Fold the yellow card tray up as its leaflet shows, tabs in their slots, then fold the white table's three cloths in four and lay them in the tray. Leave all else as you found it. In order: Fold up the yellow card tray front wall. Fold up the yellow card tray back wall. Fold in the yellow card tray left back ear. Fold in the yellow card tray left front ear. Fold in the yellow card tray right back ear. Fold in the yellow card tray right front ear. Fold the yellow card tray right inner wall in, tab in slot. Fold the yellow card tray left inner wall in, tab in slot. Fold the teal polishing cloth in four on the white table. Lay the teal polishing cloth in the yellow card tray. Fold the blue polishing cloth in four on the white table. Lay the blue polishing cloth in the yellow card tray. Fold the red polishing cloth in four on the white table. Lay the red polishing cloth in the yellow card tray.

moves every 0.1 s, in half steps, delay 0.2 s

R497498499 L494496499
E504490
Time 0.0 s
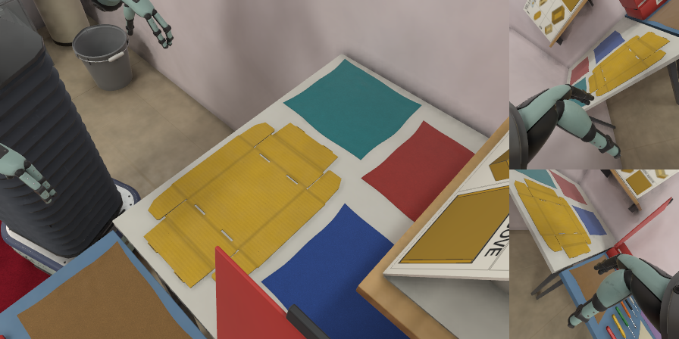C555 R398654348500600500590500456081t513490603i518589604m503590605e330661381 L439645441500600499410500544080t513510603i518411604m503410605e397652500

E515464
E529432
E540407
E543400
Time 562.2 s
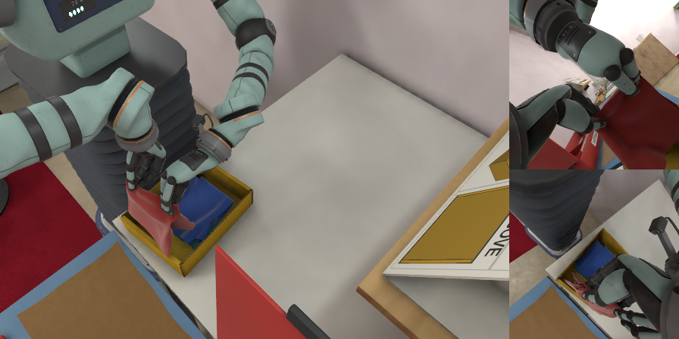C555 R447655350460581457554559560000t511527604i518539605m504540606e397590310 L462655338464581453550559564000t514471605i518458605m504459606e498645443

R492506494498500501500 L493506495498500501500
R489514488 L491512489
R488516486498500501500 L490514485498500501500
R489516488 L488516486
R493518492 L492518494
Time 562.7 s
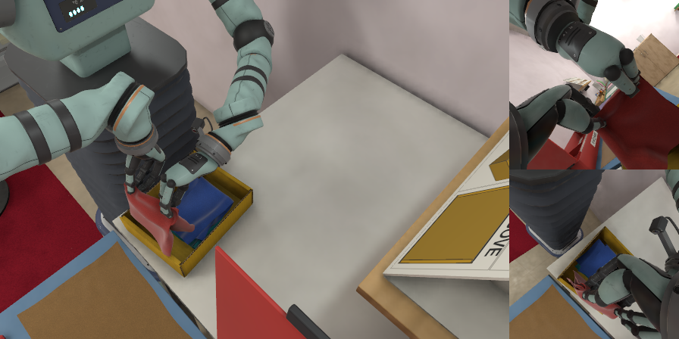C555 R446657348460580456554559560000t511527604i518539605m504540606e396591309 L462657336463580453549560563000t514471605i518458605m504459606e497645442

R496520498 L497520500
R498522501 L500522503
R498520504 L500520503
R502512509 L502510509
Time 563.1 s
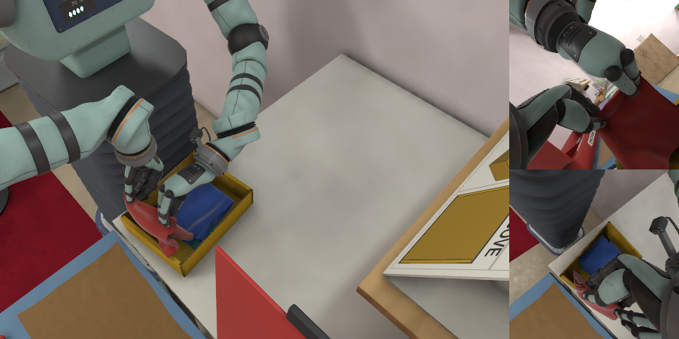C555 R445662346459580456553560560000t511527604i518539605m504540606e395593309 L461662335463580453549560563000t514471605i518458605m504459606e494647441

R509502516 L509500516
R512498519 L512498519502500499500
R512498519500500497500 L512498519
R512498519 L512498519502500499500
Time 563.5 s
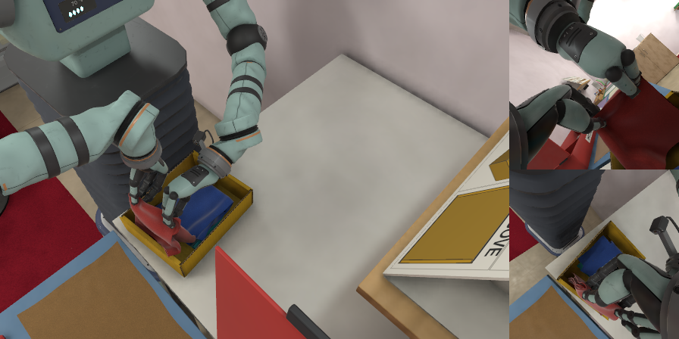C555 R447665348459580456553560560000t511527604i518539605m504540606e397596310 L462665336463580453549560563000t514471605i518458605m504459606e494648443

R512498519502500499500 L512498519502500499500
R512502519503500497500 L513500518502500499500
R513504521503500497500 L514504519503500497500
R513504521503500497500 L513504521
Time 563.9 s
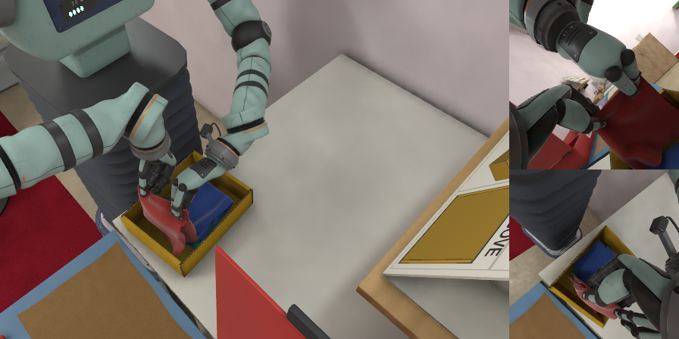C555 R450665353460581456554559560000t511527604i518539605m504540606e402597312 L465665341464581453549559564000t514471605i518458605m504459606e496648447

R512504519 L513504521503500497500
R513504521503500497500 L513504521
R513504521 L513504521503500497500
R512508519505500496500 L512508519505500496500
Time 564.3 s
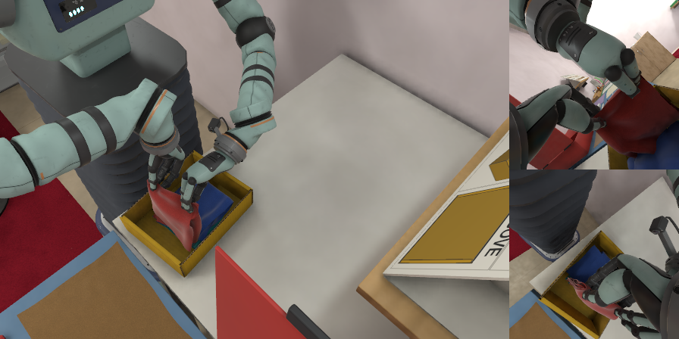C555 R454666357461582458555557561000t511527604i518539605m504540606e406599313 L469666345465582455550557565000t514471605i518458605m504459606e498648451

R510512518506500492500 L512512519508500493500
R510514518508500491500 L510514518510502494500
R510514518509500492500 L510514518510502494500
R510514518509500492500 L510512518508500493500
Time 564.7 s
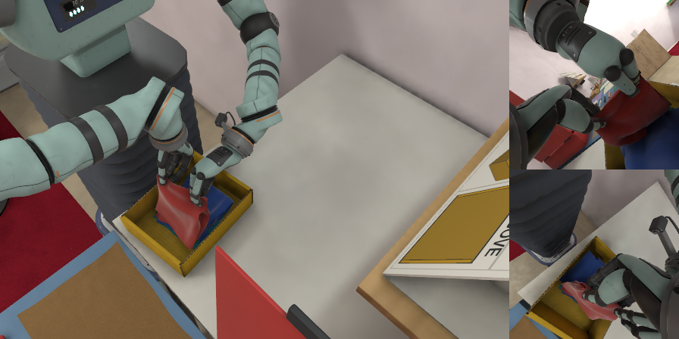C555 R457669362464584460557554563000t511527604i518539605m504540606e408602315 L473669350468585458552553567000t514471605i518458605m504459606e501648455

R510512518508500491500 L512512516508500493500
R508514515509500492500 L508514515509500492500
R505516512509500492500 L506514513511500491500
R504516510509500489500 L506514510511500491500
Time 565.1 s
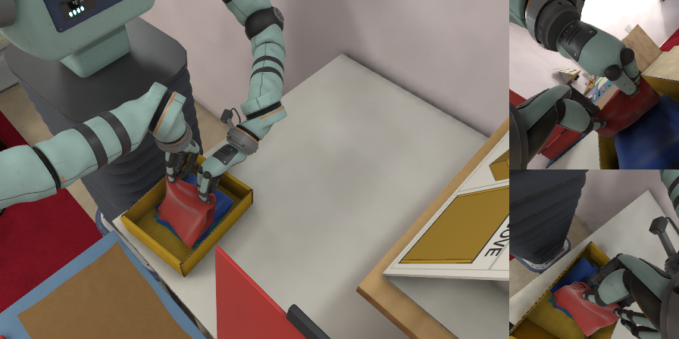C555 R460672366469589466560546566000t511527604i518539605m504540606e408607316 L476672354471589463555546570000t514471605i518458605m504459606e503647457

R504516510511500488500e484532506 L505516509512500492500
R504516510511500491500e484534506 L505516509512500492500
R504514510509500492500 L505514509511500491500
R502508506505500493500 L504506507
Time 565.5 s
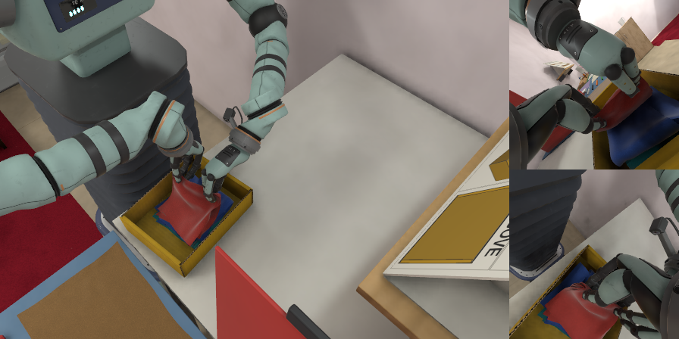C555 R462676369475593473562537569000t511527604i518539605m504540606e405613317 L478677357477593471557537573000t514471605i518458605m504459606e506645457

hold
R496498501502500499500
hold
hold
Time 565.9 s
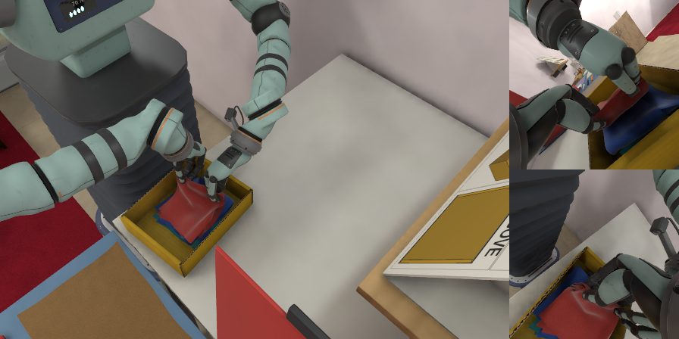C555 R464679370479595477564531570000t511527604i518539605m504540606e403617317 L479679358481595475558531575000t514471605i518458605m504459606e507644457

L497498500
L497498500502500499500
R496500498502500499500t503512497i499497498m499498498 L496500498503500497500t500487496i499507497m500502498
R496502498505500496500t502508499i500503500m499503499 L495500497505500496500t499492498i500501499m500498499
R495502497506500495500t502499500i500514501m499513500 L495500497505500496500t499502499i500491500m500489499
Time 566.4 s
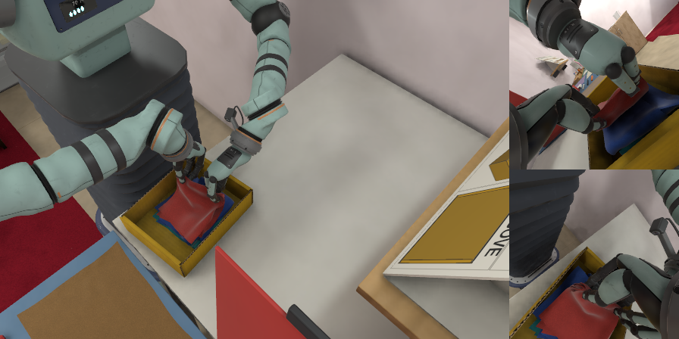C555 R464679370479595477564531571000t511527604i518539605m504540606e403617317 L479679358481595476558531575000t514471605i518458605m504459606e507644457

R495500497505500496500t502503500i500507500m500507499 L494502500505500496500t499498500i500496500m500495500
R497500500503500497500t502496500i500511500m501511500 L494500500t499504500i499491500m500491500
Rt500491500i500511500m501511500 L497498500502500499500t499509500i500489500m500490500
Rt500487500i500512500m500512500 Lt499514500i500486500m500487500
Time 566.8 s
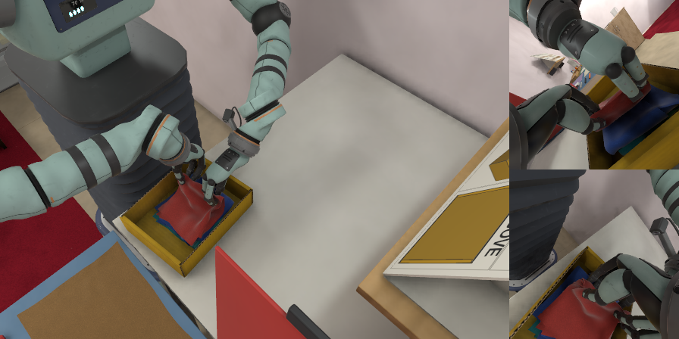C555 R463680369482596480564527572008t512528604i518549605m503549605e400618317 L479680358484596479559527576005t513470605i518453605m504452605e507643456

hold
Rt500495500
Lm500498500
hold
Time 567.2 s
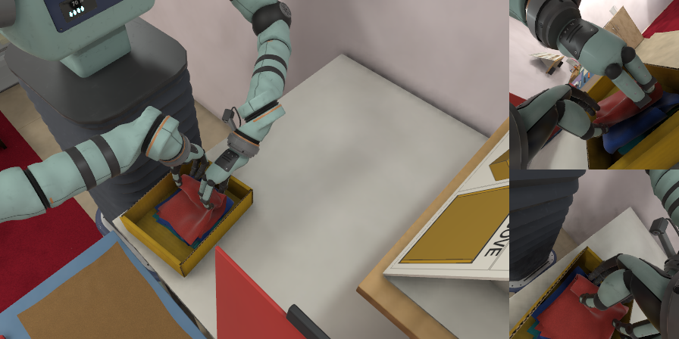C555 R463680370482597481565526572031t513518604i518561605m503561605e399618317 L479680358484597479559526576029t512482605i518439606m504439605e507643455

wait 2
R496496501 L496496501
R496486501502500499500 L497486500502500499500
R497478500503500497500 L498478501503500497500
R498476501502500496500 L498474501505500496500
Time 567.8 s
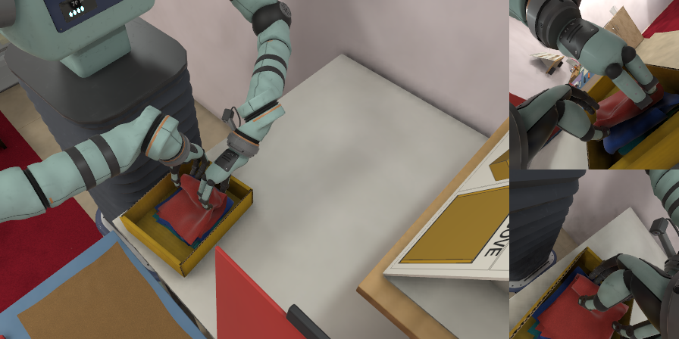C555 R463679370482597481565526572034t513516604i518563605m503562605e399618317 L479680358484597480559526576034t512484605i518437606m504438605e507643455

R497474503502500496500 L500474500
R497474503505500496500 L500474500503500497500
R498474504 L500474503505500496500
R497474503503500497500 L498474501
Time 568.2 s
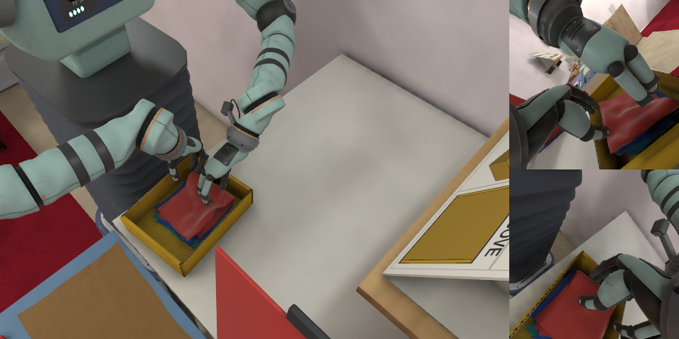C555 R463674370485597483565523572034t513516604i518563605m503562605e398616316 L479674358486597482560523577034t512484605i518437606m504438605e510640454

R497474503505500496500 L500474500503500497500
R497474503 L498474501506500498500
R497476503503500497500 L498476501
L498484501502500499500
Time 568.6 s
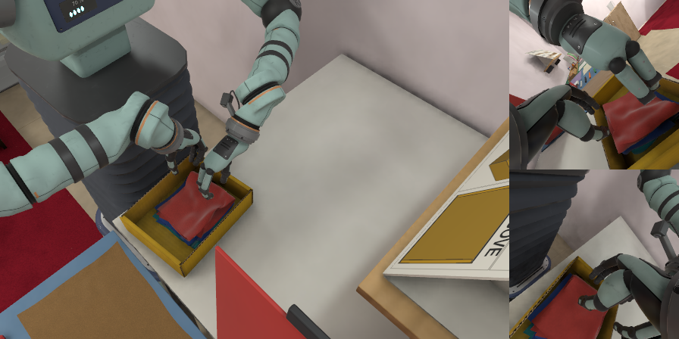C555 R463669371487598486566519573034t513516604i518563605m503562605e397613314 L480669358488598485560519578034t512484605i518437606m504438605e513637453

R497494500
hold
hold
hold
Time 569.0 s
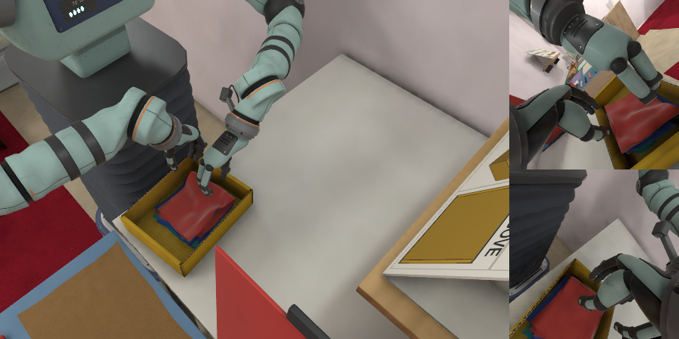C555 R464667371488598487566518573034t513516604i518563605m503562605e397612314 L480667358489598486560518578034t512484605i518437606m504438605e514634452

hold
hold
R498500501
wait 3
R488484492502506499500t500498500i500502500m500502500 L507484508502494499500t501502500i500498500m500498500
R479470482503514497500t500497500m500503500 L519470515503488497500t501501500
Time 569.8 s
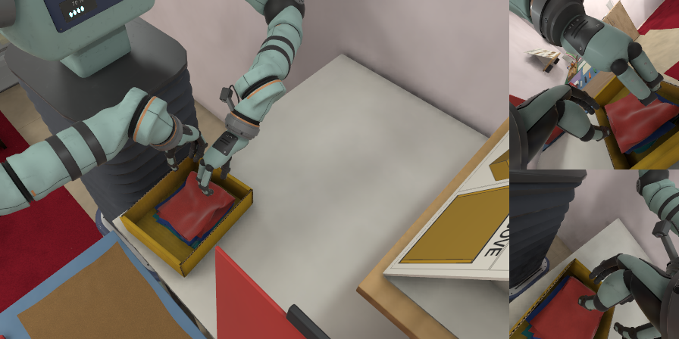C555 R464667371488598487566518573034t513516604i518563605m503562605e397612314 L480667358489598486560518578034t512484605i518437606m504438605e514634452

R476466479503516497500t500496500i500503500m500504500 L521464518503488497500t500503500i500497500m500497500
R477466477502516499500t500498500m500502500 L523464520502488499500t500502500i500499500m500499500
R479466479502516499500t500497500i500503500m500503500 L524464519502486499500t500504500i500496500m500496500
R477466477503518497500 L523468520504486499500t500502500i500499500m500499500
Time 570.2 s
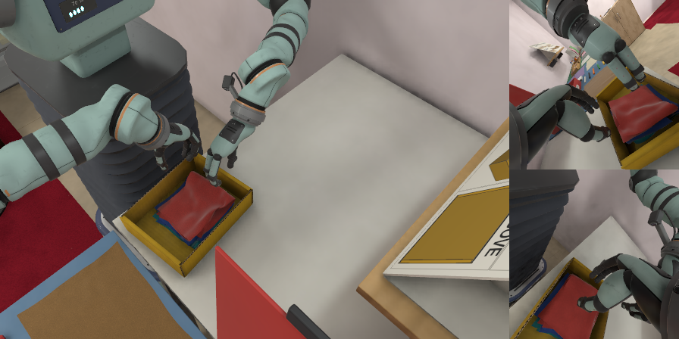C555 R460661368488599490573515567040t512513604i518565605m503566605e392609312 L485661362491599487554516583038t513486605i518435606m504435605e517631455

R469474471502520496500t500495500i500505500m500505500 L524476530504484499500t500505500i500495500m500494500
R463482464502522496500t500498500i500502500m500502500 L526482539504480499500t500502500i500498500m500498500e512492540
R461484462502524496500t500494500i500506500m500506500 L528484544506478498500t500507500i500493500m500493500e510492545
R461482462502524496500t500498500i500502500m500502500 L527486546507478499500t500502500i500498500m500498500
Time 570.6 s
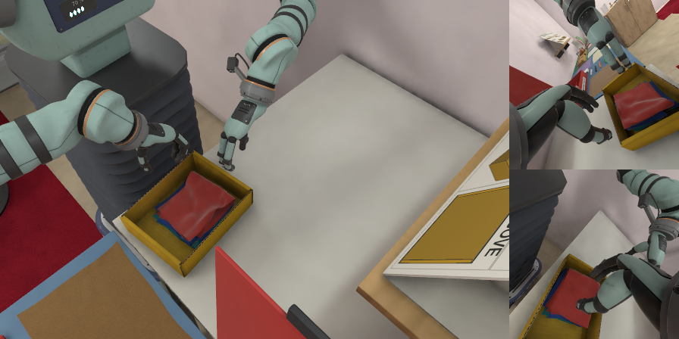C555 R455655362490599493582512556047t512510605i518569605m503569605e382603309 L491655368494599488544513589046t512490605i518432606m503431605e522627461

R462484459502524496500t500493500i500507500m500507500 L528486544506478500500t500507500i500493500m500493500
R462486459502524496500t500497500i500502500m500502500 L528488544507478499500t500504500i500497500m500497500
R462484459500524494500t501493500i500507500m500507500 L528488544506478498500t500508500i500492500m500493500
R462484459500524494500t501497500i500502500m500502500 L528488544506480498500t500504500i500496500m500496500
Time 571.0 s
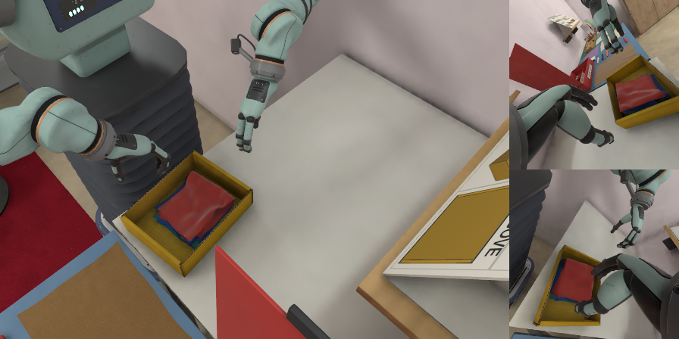C555 R447652353492600496592509539057t512505605i518574605m503575605e367597309 L498653378496600491527509596057t512495605i518426606m503426606e524625472

R460484461502522496500t500493500i500507500m500507500 L527486546507480499500t500507500i500493500m500493500
R460484461502522496500t500497500i500503500m500503500 L528486544507478499500
R462484459502524496500t500493500i500507500m500507500 L528486544504478499500t501506499i500494499m500493500
R462486459502524496500t500497500i500503500m500503500 L528486544504478499500
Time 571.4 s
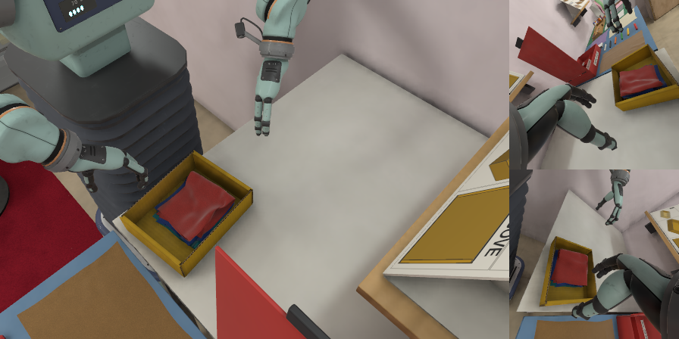C555 R439649344496600498597505523069t513499605i518581605m503580605e352588313 L505650388498600495511505599072t512503605i518418606m503419606e526620482

R460484461502524496500t500493499i500506499m500507500 L528486544506478498500t500506499i500495499m500494500
R463486464502522496500i500504499 L526488541507480499500
R476492479500514497500t500496499 L515492524504488499500
R491496492
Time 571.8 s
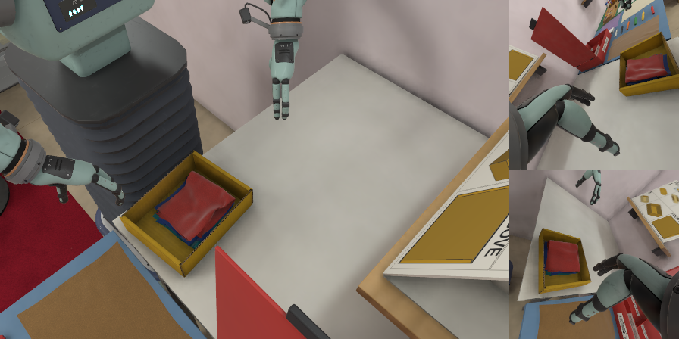C555 R431646336499600500600501504081t512492604i518587605m503587605e341577319 L512648398500600499494501600080t513509604i518412605m503412606e526614492

hold
R497498497
hold
L496496501
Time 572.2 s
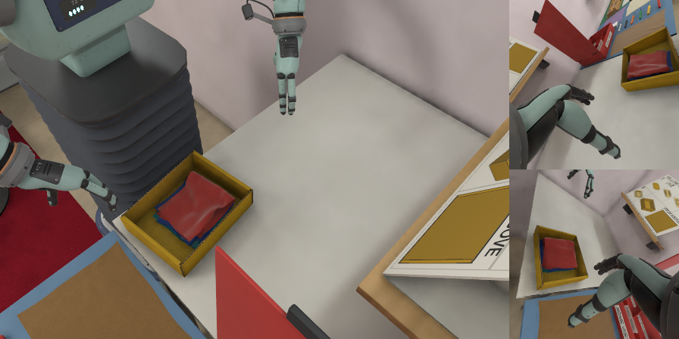C555 R430645334500600500600500500081t512490603i518589604m503589605e338573321 L514648400500600500491500600080t513511603i518411604m503411606e526611495

hold
hold
hold
hold
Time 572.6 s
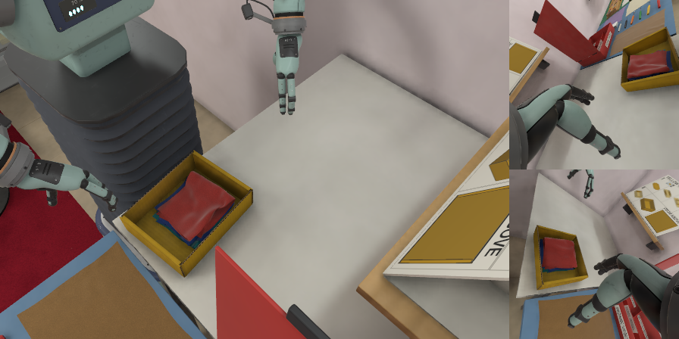C555 R429645334500600500600500500081t512490603i518589604m503589605e338573322 L514647400500600500491500600080t513511603i518411604m503411606e526611495

hold
hold
hold
hold
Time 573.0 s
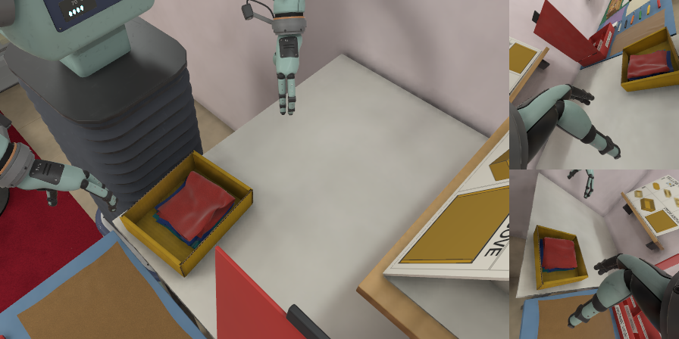C555 R429645334500600500600500500081t512490603i518589604m503589605e338573322 L514647400500600500491500600080t513511603i518411604m503411606e526611495

hold
hold
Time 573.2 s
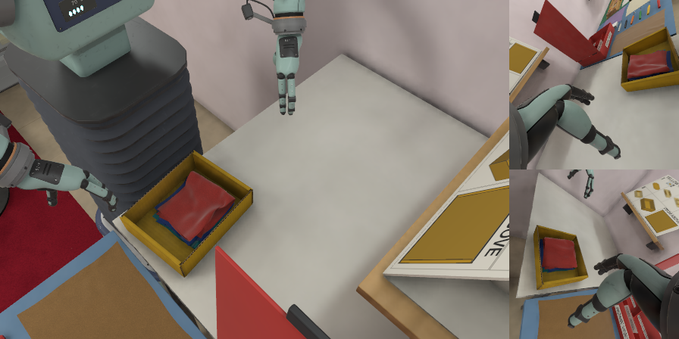C555 R430645334500600500600500500081t512490603i518589604m503589605e338573322 L514647400500600500491500600080t513511603i518411604m503411606e526611495

hold
hold
hold
hold
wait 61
done
